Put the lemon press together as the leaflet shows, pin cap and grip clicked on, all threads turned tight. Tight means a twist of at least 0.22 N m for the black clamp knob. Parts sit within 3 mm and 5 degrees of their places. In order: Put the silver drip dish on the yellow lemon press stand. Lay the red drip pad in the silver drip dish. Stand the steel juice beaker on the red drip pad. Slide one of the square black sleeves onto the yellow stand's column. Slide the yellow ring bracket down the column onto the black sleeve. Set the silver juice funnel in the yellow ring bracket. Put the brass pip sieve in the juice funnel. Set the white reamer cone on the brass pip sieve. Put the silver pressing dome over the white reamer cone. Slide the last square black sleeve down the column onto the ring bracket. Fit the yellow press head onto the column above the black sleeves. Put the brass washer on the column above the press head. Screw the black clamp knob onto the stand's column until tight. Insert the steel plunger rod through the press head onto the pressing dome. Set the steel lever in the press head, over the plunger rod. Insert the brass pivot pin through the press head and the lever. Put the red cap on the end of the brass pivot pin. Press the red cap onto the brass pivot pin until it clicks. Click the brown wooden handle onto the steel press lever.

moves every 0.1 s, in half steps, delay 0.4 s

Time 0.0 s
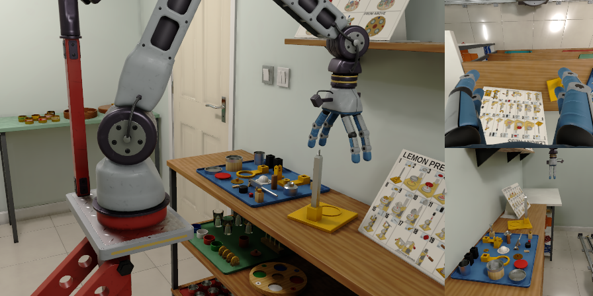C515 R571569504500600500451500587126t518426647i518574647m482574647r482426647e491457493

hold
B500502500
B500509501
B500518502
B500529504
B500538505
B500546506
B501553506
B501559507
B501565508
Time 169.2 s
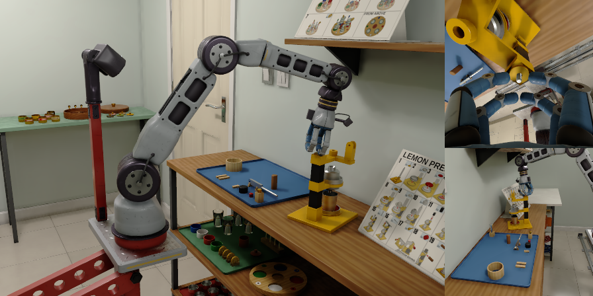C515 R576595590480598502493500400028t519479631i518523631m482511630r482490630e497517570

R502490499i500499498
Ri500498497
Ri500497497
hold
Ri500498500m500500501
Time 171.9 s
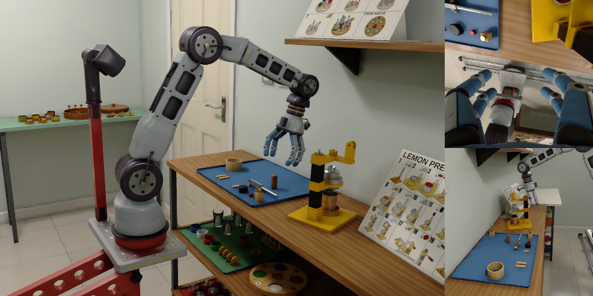C515 R551604603475596491567511427081t518448647i518546647m482546647r482452647e485511575

R486530536512434498500t500509500i500495500m500495500r500505500
R486530536512434498500t500510500r500504500
R486530538512434498500t500505500
R485530540510432499500
R488530541510432499500t500505498i500493498m500493498r500507498
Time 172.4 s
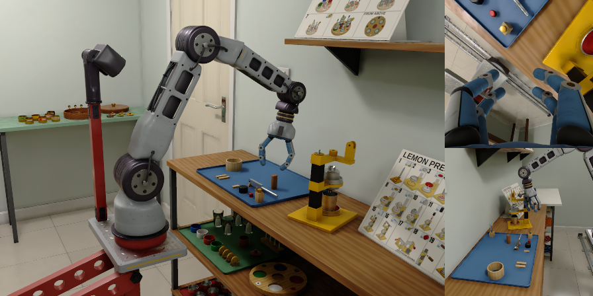C515 R547612611481598489596516477054t518461647i518532647m482532647r482468647e482510579

R486530542510434499500t500503500i500499500m500499500r500501500
R484530543510434499500t500502500i500501500m500501500r500499500
R484530545508434498500
R485528546508432498500
R484528549508432498500
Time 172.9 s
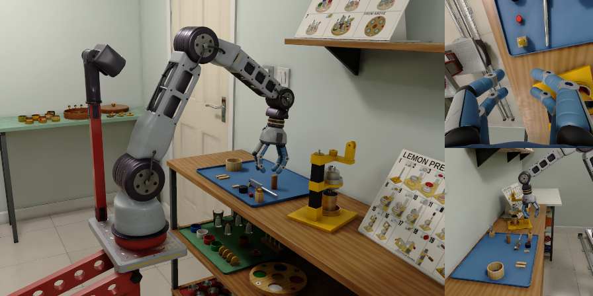C515 R544619620488599489594515530043t518469647i518528647m482528646r482472647e481511584

R482528550508432498500
R480528550506434498500
R479528548506434498500
R477530549506432498500
R474530552506432498500
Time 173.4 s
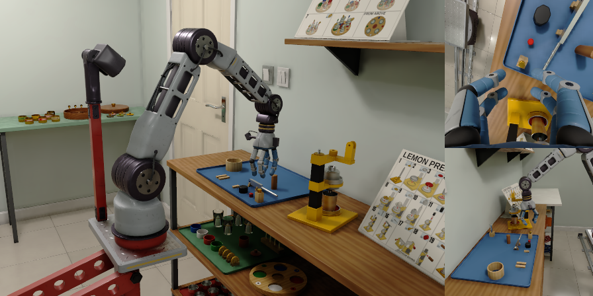C515 R540627632496600491557510581042t518471647i518529647m482529646r482471647e480512589

R472530552504432499500
R470532551504434501500
R466540548504436501500
R464544547507442502500
R464548538506454505500
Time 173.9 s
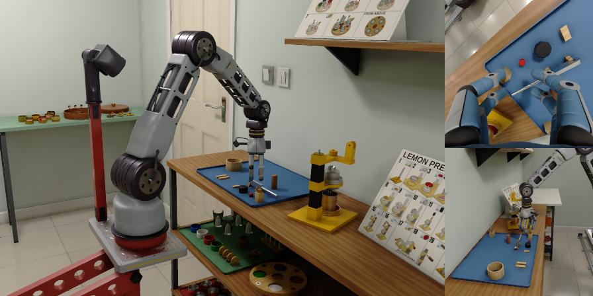C515 R534634645502600495502505600042t518471647i518529647m482529646r482471647e479514596

R466548527504470505500
R477532515501484504500
hold
hold
hold
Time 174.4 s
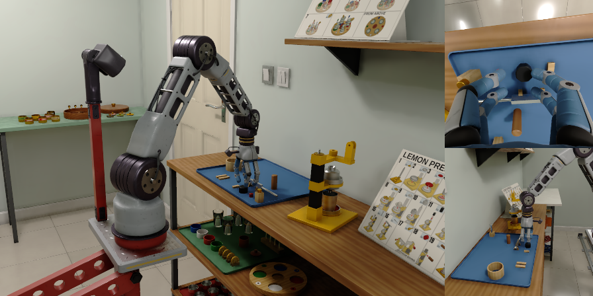C515 R526645657502600499455501589042t518471647i518529647m482529646r482471647e479518603

hold
R501510498t500502500i500498500m500499500r500502500
R501520498t500505500i500495500m500495500r500506500
R501524498t500508500i500492500m500492500r500509500
R500520500t500510500i500490500m500490500r500511500
R500512500t500505500i500493500m500490500r500505500
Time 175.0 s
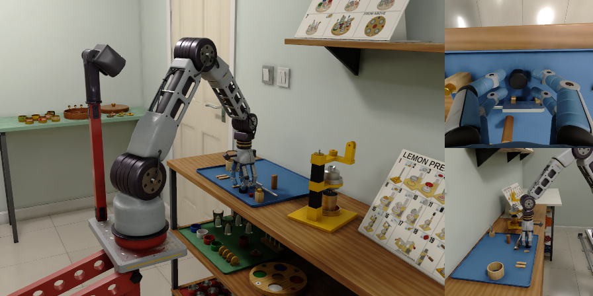C515 R524647658501600500451501587042t518471647i518529647m482529646r482471647e479519606

Rt500505500i500495500m500495500r500506500
Rt500502500i500498500r500501500
Rt500508497i500489496m500490496r500512496
Rt500514494i500480491m500480491r500521491
Rt500514494i500481491m500480491r500520491
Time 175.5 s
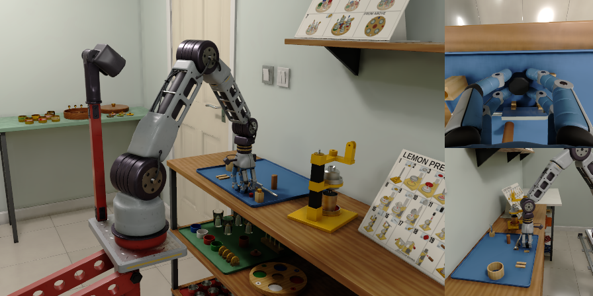C515 R524652658501600500451501587021t518482647i518519647m482519646r482481647e481521608

Rt500513494i500483492m500480491r500518491
Ri500485494m500482492r500516493
Rt499511495i500486494m500483493r500515494
Rr500514494
hold
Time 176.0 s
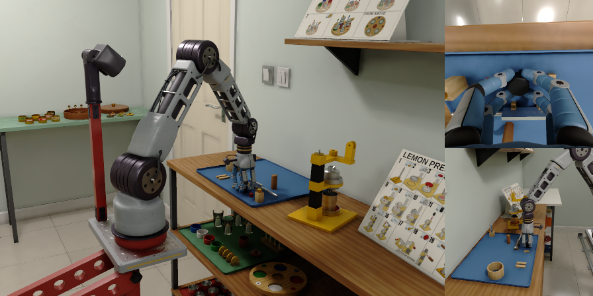C515 R524652658501600500451500587009t519486645i518512644m482514645r482488645e481521608

hold
R500496500
R500488500
R500478500
R503466497500498500500
R514448485501492502500t498512495i501485493m501483492r501515493
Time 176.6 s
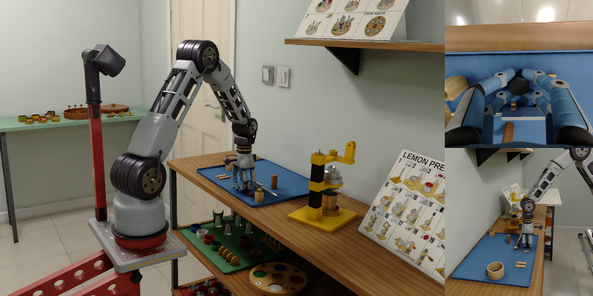C515 R524652658501600500451500587009t520487645i518512645m482513645r482488645e481521608

R530430468502484501500
R547420448502474501500i501484493m501482492r501516493
R561416431500466500500
R570416420498464501500
R571418418500464500500t499513494i501484493m501482491r501516492
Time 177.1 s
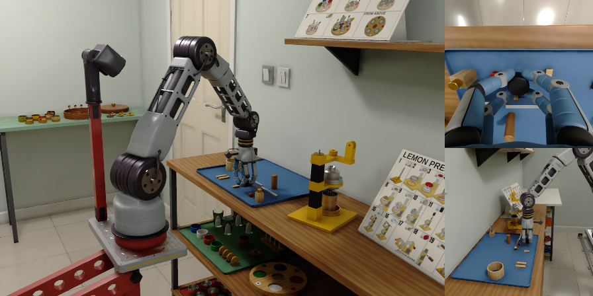C515 R526643656500600500448500586009t519487645i518512644m482513645r482488645e479518604

R573420417500464500500i501484493m501482491r501516492
R571420418500462500500t499512494i501485493m501482491r501516492
R571420418499462498500t498513494i501484493m501482492r501516493
R571422416499464498500i501484493m501481492r501516493
R572422415499464498500t498514494i501483492m501480491r501517492
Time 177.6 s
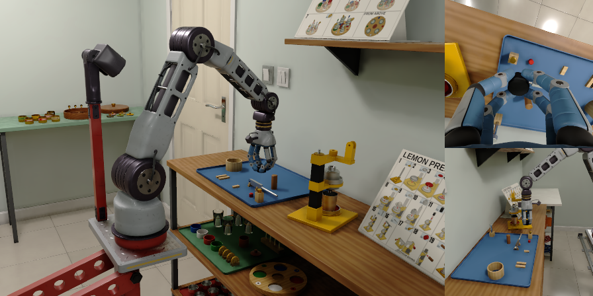C515 R541623638500600502426499567009t519487645i518512644m482513645r482488645e477511589

R572422415499464498500i501483492m501480490r501517492
R570422414499462498500i501483492m501481490r501517492
R570426414499462498500t499513494i501484493m501481491r501516493
R570436414499464498500i501484493m501482492r501516493
R567450417498466499500i501484493m501482492r501516493
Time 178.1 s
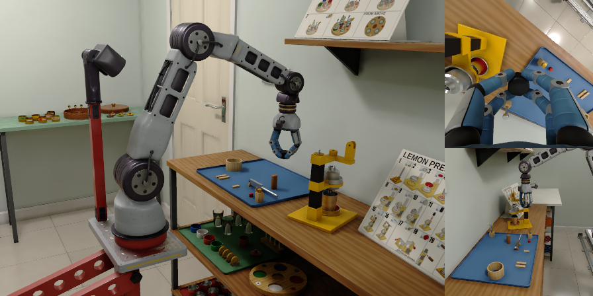C515 R557605618500600502410499544009t519487645i518512644m482513645r482489645e478508578

R556474429496472499500i501484493m501482491r501516493
R542496445496478501500i501484493m501482491r501516493
R524506470i501484493m501482491r501516493
Ri502484493m502482491r502516493
Ri502484493m502482491r502516493
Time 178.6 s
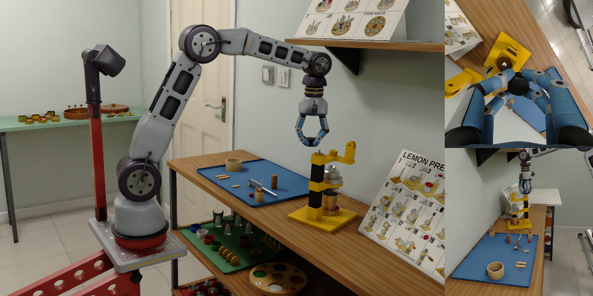C515 R576587595501600501401501511009t519487645i518512644m482513645r482488645e484510570

Ri502484493m502482491r502516493
Ri502484493m502482492r502516493
R500502500498496499500i502484493m502482492r502516493
R500504500498492499500i502484493m502482491r502516493
R500506500500492500500i502485493m502482491r502516493
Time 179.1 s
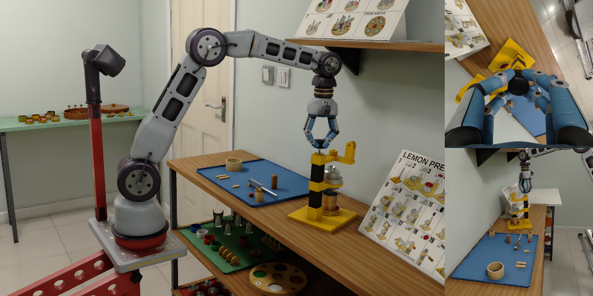C515 R580587589500600500400500504009t519487645i518512644m482513645r482488645e489512569

R500506500500496500500t498513494i502485493m502482491r502516493
R500508500i502485493m502482491r502516493
R498510501i502484493m502482491r502516493
R500514500i502484493m502482491r502516493
R500514500i502484493m502481491r502516493
R500512500i502484493m502481491r502516493
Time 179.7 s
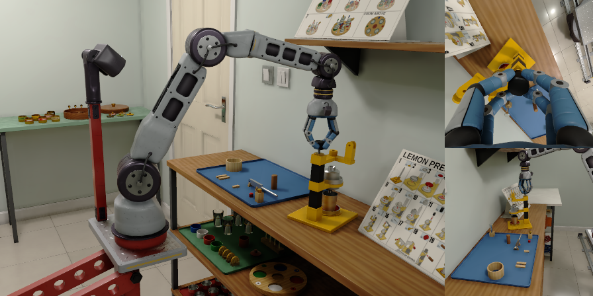C515 R580588589500600499400500500009t519487645i518512644m482513645r482488645e489512569

Ri502484493m502482491r502516493
Ri502485493m502482491r502516492
Ri502485493m502482491r502516492
Ri502485493m502482491r502516493
R500500500500506500500t498514493i502484493m502481491r502516493
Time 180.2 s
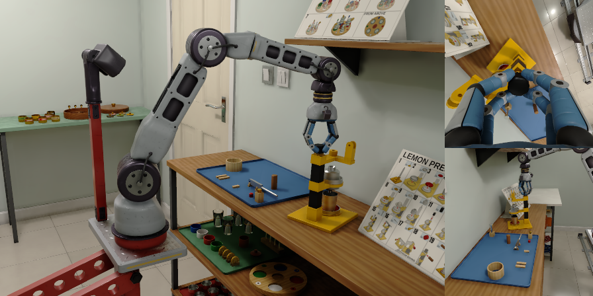C515 R580591589501600499400501500009t519486645i518512644m482513645r482488645e489512569

R500500500500546500500i502484493m502481491r502516493
R500500500500590500500i502484493m502481491r502516493
R500500500500616500500i502484493m502481491r502517493
R499500498500620500500t498515493i502483492m502480490r502517492
R499500498500622500500i502483492m502479490r502518492
R499500498500622500500i502483492m502480490r502518492
R499500498500622500500i503483492m502480490r503517492
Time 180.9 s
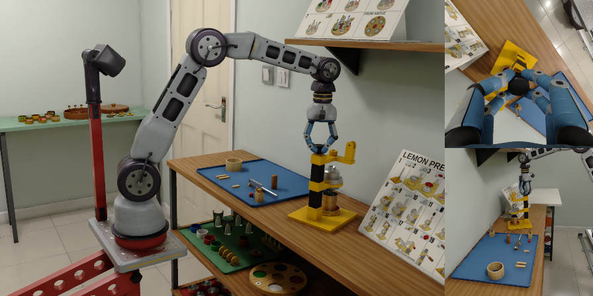C515 R580591589501600499404501529009t519486645i518512644m482513645r482488645e489512569

R499500498500622500500i503483492m502480490r503517492
R499500498499622498500i503483492m503480490r503517492
R499500498499622498500i503483493m503480491r503517493
R498500499501622498500i503483493m503480491r503516493
R499500498502622499500i503483493m503480490r503516492
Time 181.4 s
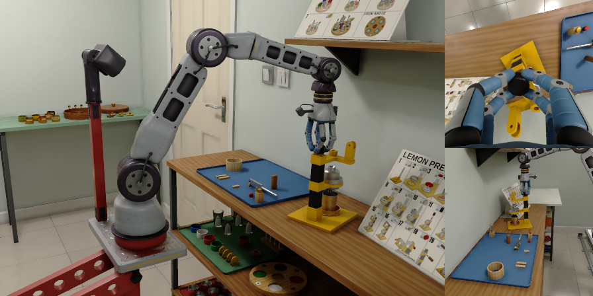C515 R580591589500600499466501594009t519487645i518512644m482513645r482489645e489512569

R499502498500622500500i503483492m503480490r503516492
R499502498500622500500t499514493i503484492m503480490r503515493
R498502501499622498500i503484493m503481491r503514494
R498500499499622498500t498513494i503484494m503481491r503514494
R499500498500622500500i503483493m503480490r503515493
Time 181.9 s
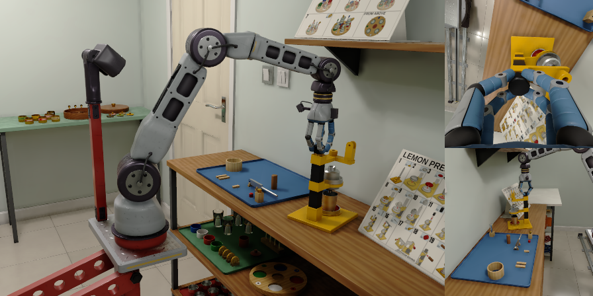C515 R580591589501600499573500569009t519487645i518512645m482514645r482489645e489512569

R499502498500622500500t498514493i503483492m503480490r503515493
R499502498500622500500i503483492m503480490r503515493
R498502499499622498500i503484492m503480490r503515493
R498500499499622498500i503484492m503480490r503515493
R498500501500622500500i503483493m503479490r503516493
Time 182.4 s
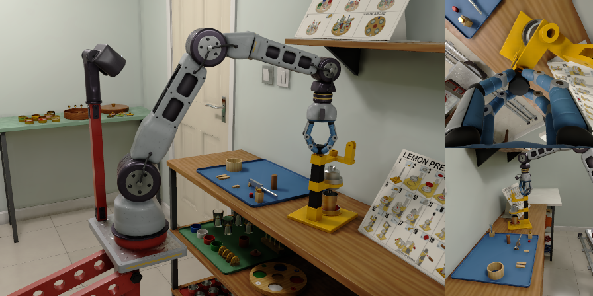C515 R580591589501600499596499471009t519487645i518512645m482514645r482489645e489512569

R498502501500622500500i503483492m503479489r503516493
R498502499500622500500i503483492m503478489r503516493
R498500499500622500500i503483492m503479489r503516493
R498500499500622500500i503483492m503479489r503516492
R498502501500620500500i503483492m503479489r503517492
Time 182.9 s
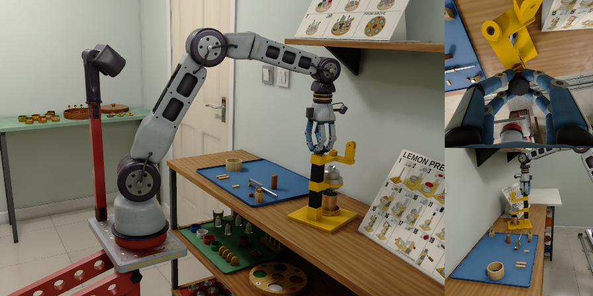C515 R580591589501600499523499403009t519487645i518512645m482513645r482489645e489512569

R498502501500614500500t498516492i503482492m503478489r503517492
R498500501500576500500i503482492m503478489r503518492
Ri503482491m503478488r503518491
Ri503482491m503478488r503518491
R500500500498500501500i503482492m503478489r503518492
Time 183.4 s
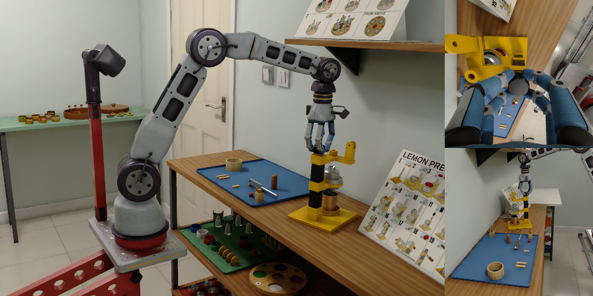C515 R580592589501600500427500432009t519486645i518512645m482513645r482489645e489512569

Ri503482492m503478489r503518492
Ri503481492m503478489r503518492
Ri503481491m503478488r503518491
Rt499508496i502490496m502488495r502509496
R498502501500498500500t500501500i500499500m500499500r500501500
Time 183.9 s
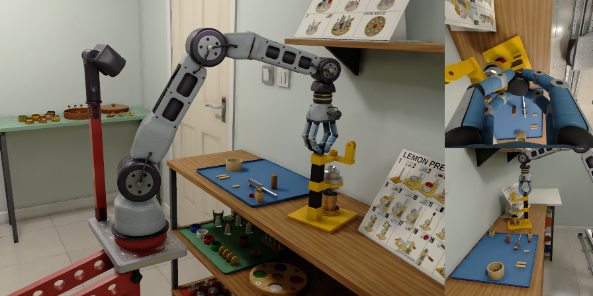C515 R580592589501600499408501460009t519486645i518512645m482513645r482489645e489512569

R499502498500490500500t500499500i500501500m500501500r500499500
R500502500500478500500
R500502500500450500500t499500500i500501500m500501500
R500502500501416502500t500499500i500501500r500500499
R499502498501390502500t500496500i500503500m500504500r500498500
R500502500500382500500r500498500
R500498500500380500500i500502499m500502500
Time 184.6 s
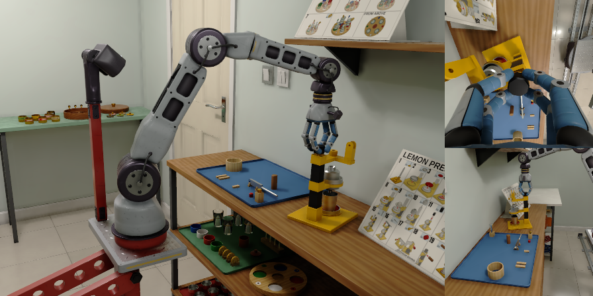C515 R580591589501600499411500454013t519485645i518514645m482515645r482486645e489512569

R500498500500380500500t500500499r500500499
R500500500500380500500t500501500i500501500m500501500r500499500
R500500500500380500500t500499501i500502501m500502501r500496501
R500500500500380500500t500498501i500503501m500503501
R500500500500380500500i500502501
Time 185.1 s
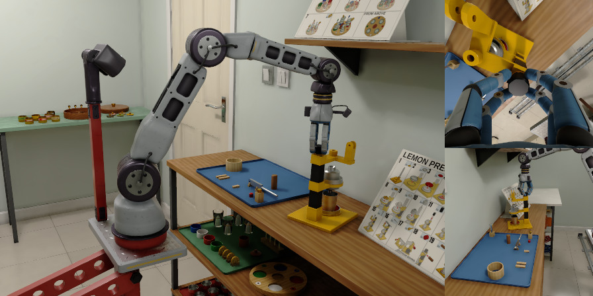C515 R580592589501600499479500402021t519481645i518518645m482518645r482483645e489512569

R500500500500382500500i500502501r500498501
R500500500498382501500t499499501m500501501
R500500500498380501500
R500500500501380502500i500501500m500501500r500499500
R500500500501380502500
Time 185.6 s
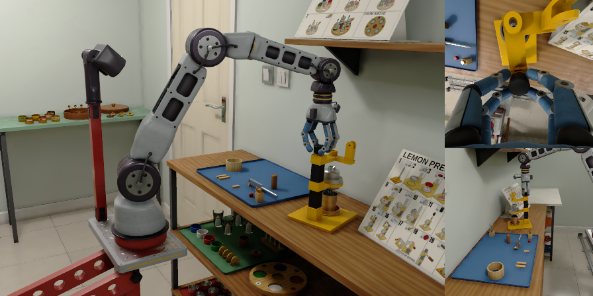C515 R580592589501600500573499432025t519480646i518520646m482520646r482480646e489512569

R500500500500380500500
R500500500500380500500
R500500500500382500500t500499500
R500500500498382501500
R500500500498380501500
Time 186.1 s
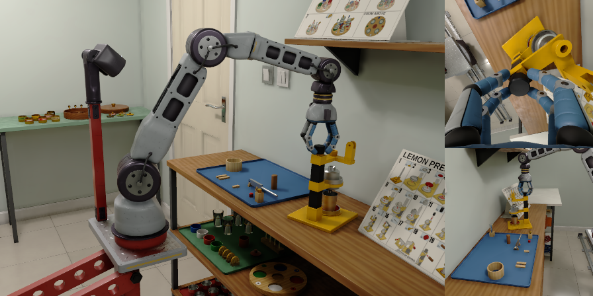C515 R580592589500600499596500528027t518479647i518522646m482522646r482478647e489512569

R500500500499380502500
R500500500501380502500
R500500500500380500500
R500500500500380500500
R500500500500380500500
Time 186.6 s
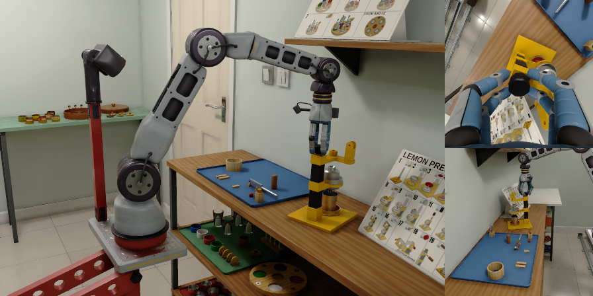C515 R580592589501600499535501594028t518478647i518522646m482522646r482478647e489512569

R500500500501382502500
R500500500500382500500
R500500500500380500500
R500500500500404500500
R500500500500448500500
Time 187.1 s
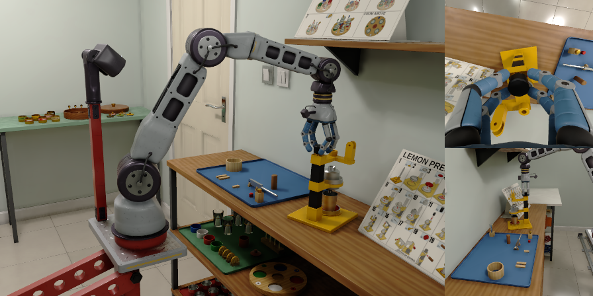C515 R580592589501600499430501571028t518478647i518522646m482522646r482478647e489512569

hold
hold
hold
Rt500502500i500499500m500499500r500502500
R500500500498502501500t500506500i500495500m500496500r500505500
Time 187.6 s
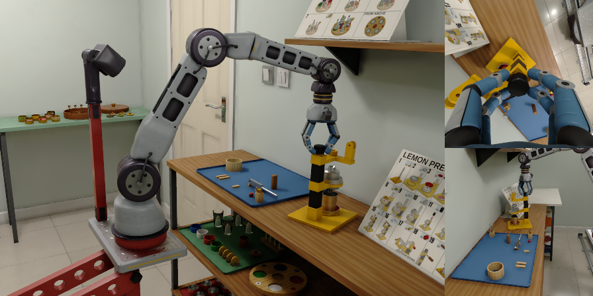C515 R580592589501600499400500497028t518478647i518522646m482522646r482478647e489512569

Rr500505500
R500500500500506500500t500505500i500495500m500496500r500505500
R500500500500514500500i500496500m500496500r500504500
R500500500500530500500t500505498i500494498m500494498r500507497
R500500500500564500500t500513494i500484493m500484493r500518492
R500500500500596500500t500518491i500477489m500478489r500524488
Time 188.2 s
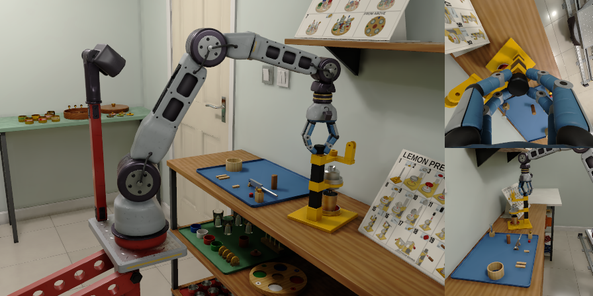C515 R580592589501600499400500495020t518483647i518519646m482519646r482482647e489512569

R500500500500616500500t500515493i500482492m500482492r500519491
R499498498499620498500t500513494i500484492m500484493r500518492
R499498498499620498500i500484493r500517493
R498498499500620500500t500512495
R498498501502622499500i500485493r500516493
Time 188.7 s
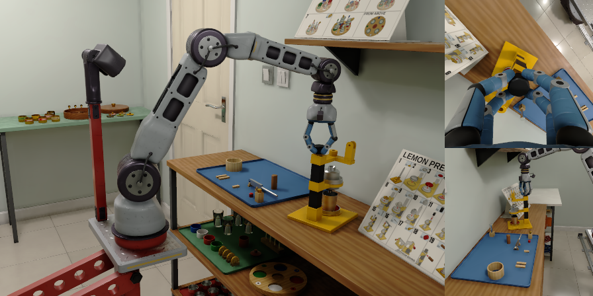C515 R580592589500600499407501536009t518487645i518512645m482513644r482487645e489512569

R499498498500622500500
R499498498500620500500t500511495i500486494m500485494
R499498498500620500500m500486494r500515493
R498498501499620498500t499510496i500486494r500514494
R498498501499620498500
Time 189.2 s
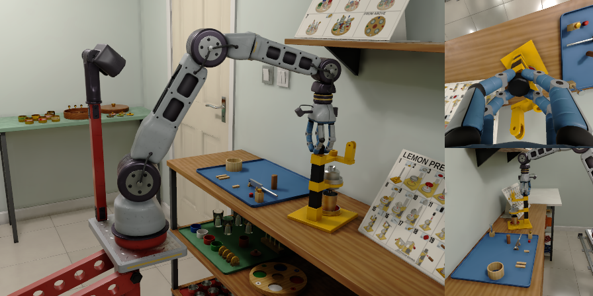C515 R580592589500600499483501599009t519487645i518512645m482513644r482487645e489512569

R498498501500620500500
R499498498502622499500t500510496i500487494m500487494r500513494
R499498498500622500500t500509496i500488495m500487495r500512495
R499498498499620498500m500488495
R500498500500620500500
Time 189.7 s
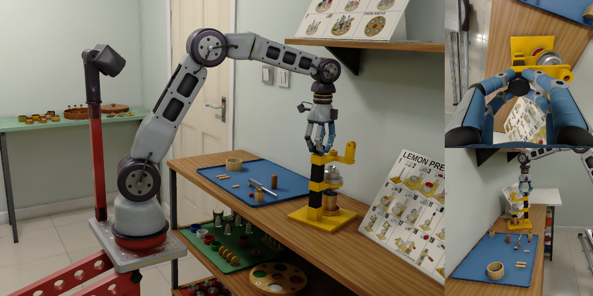C515 R580592589501600499576500565009t518487645i518512645m482513645r482488645e489512569

R498498501499620498500
R500498500500622500500r500511495
R499498498500620500500
R499498498500620500500
R498498499499620498500i501488495
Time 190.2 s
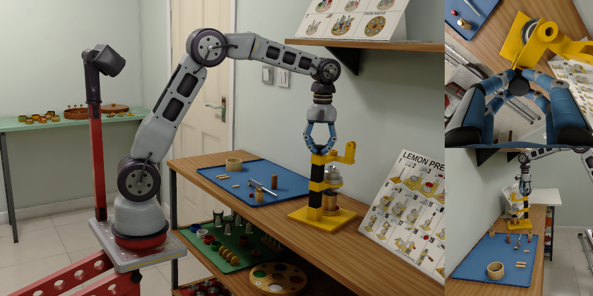C515 R580592589501600499594499467010t519487646i518513645m482513645r482488645e489512569

R498498501499622498500
R498498501500622500500
R500500500500620500500
R499500498500620500500
R499498498500620500500
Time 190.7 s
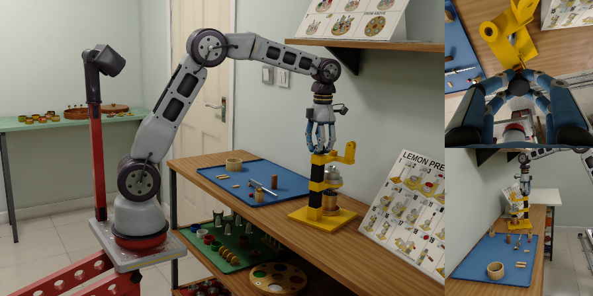C515 R580592589500600499530499404010t519487646i518513645m482513645r482487645e489512569

R498498499500614500500
R498498501500574500500i501488495m501488495r501513495
R498498501500532500500
hold
hold
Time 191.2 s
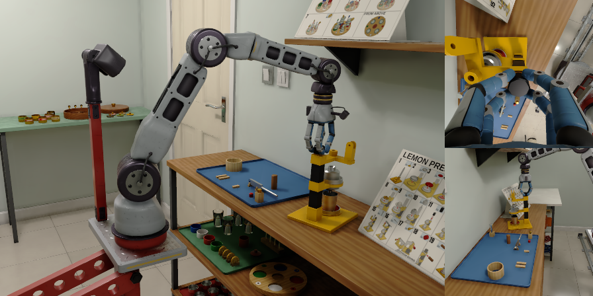C515 R580592589501600499425500434010t519487646i518513645m482513645r482487645e489512569

Rt499507497i501491496m501491496r501510496
R500498500500496500500t500502499i500497499m500497499r500504499
R500498500500482500500t500499500i500501500m500501500r500499500
R500500500500464500500
R500500500500432500500t500499500m500501500
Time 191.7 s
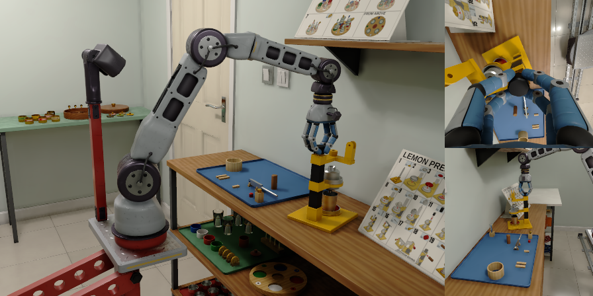C515 R580592589501600499407500462010t519487646i518512645m482513645r482487646e489512569

R500500500500402500500t500499500i500500499m500501500r500500499
R500500500500384500500t500497500i500502500m500503500r500498500
R500500500500380500500t500494500i500505500m500507500r500495500
R500500500500380500500t499493500i500506500m500509501r500494500
R500500500498380501500t499494501i500505501
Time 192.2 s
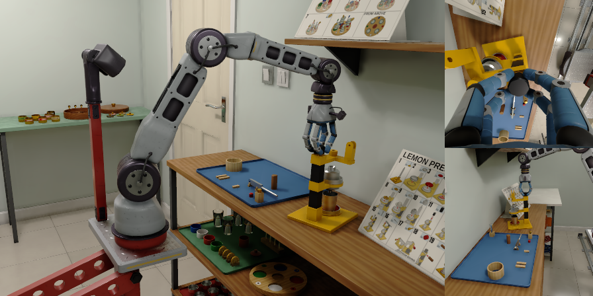C515 R580592589501600499419500441014t519485646i518515645m482514645r482485646e489512569

R500500500498380501500t500498500i500503501m500502501r500498500
R500500500500380500500t500500501i500501501
R500500500501382502500t500501500
R500500500501382502500
R500500500500380500500r500500501
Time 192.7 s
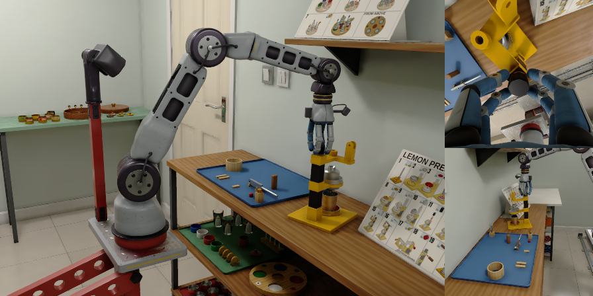C515 R580592589501600499518499402029t518477646i518522646m482523646r482478646e489512569

R499500498500380500500
R500500500500380500500
R500500500501380502500
R500500500500380500500
R500500500500382500500
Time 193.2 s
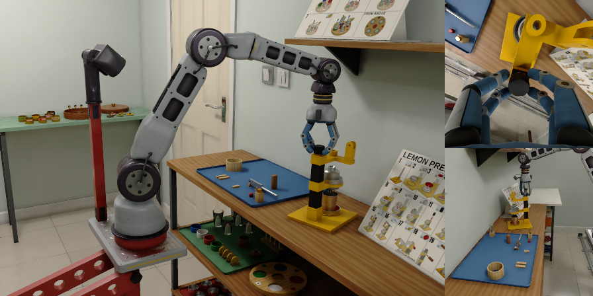C515 R580592589501600499590499455029t518478646i518522647m482522646r482478646e489512569

R500500500498382501500
R500500500498380501500
R500500500500380500500
R500500500501380502500
R500500500501380502500
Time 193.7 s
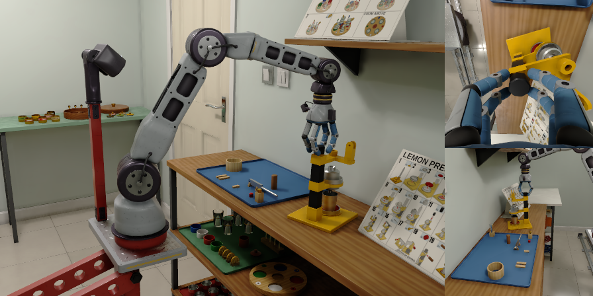C515 R580592589501600500578500562029t518478646i518522647m482522646r482478647e489512569

R500502500498380501500
R500500500500382500500
R500500500500382500500
R500500500500380500500
R500498500500380500500
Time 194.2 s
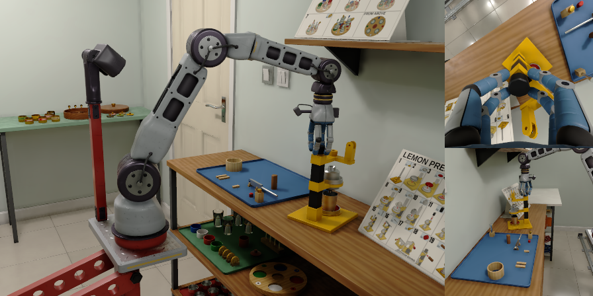C515 R580592589500600500486500599029t518478646i518522647m482522646r482478647e489512569

R500500500498380501500
R500500500498388501500
R500500500500426500500
R500500500
hold
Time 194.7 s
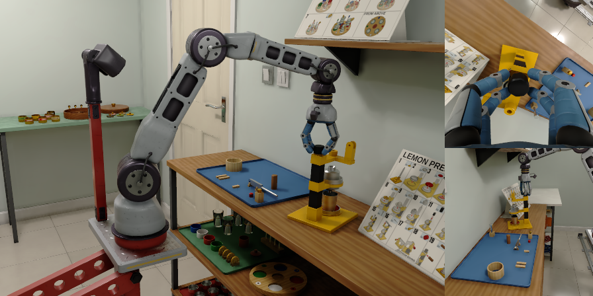C515 R580592589501600499413501549029t518478646i518522647m482522646r482478647e489512569

R500500500500500500500
R500500500
hold
Rt500503500i500496500m500497500r500504499
Rt500504500i500495500m500496500r500506499
R500500500500502500500t500504500i500495500m500496500r500505500
Rt500504500i500495500m500496500r500504500
